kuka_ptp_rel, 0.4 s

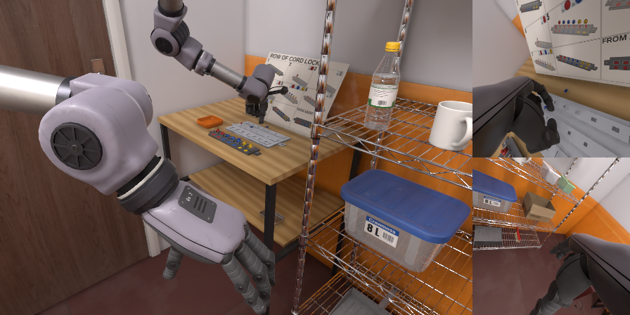R joints -58 0 137 0 -42 0, 167 -271 969, 0 0 -100, 100 0 0, 96, tips 15 -12 123, 26 105 124, 5 106 125, -16 106 122, -40 102 103. L joints -26 32 86 -5 -72 115, 209 586 851, 0 -1 -100, 19 -98 1, 4, tips 15 -33 108, 22 -60 110, 5 -43 74, -11 -40 66, -27 -38 59. Torso joints 638. Base. Camera 219 -541 1273, -8 89 -45, 100 9 -1

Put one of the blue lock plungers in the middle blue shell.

R: PTP_REL {A1 -0.04, A2 0.07, A3 -0.01, A4 -0.02, A5 0.03, A6 0.08}
L: PTP_REL {A1 17.75, A2 0.82, A3 -23.23, A4 6.76, A5 -3.30, A6 6.11}
L: GRIP(4.1)
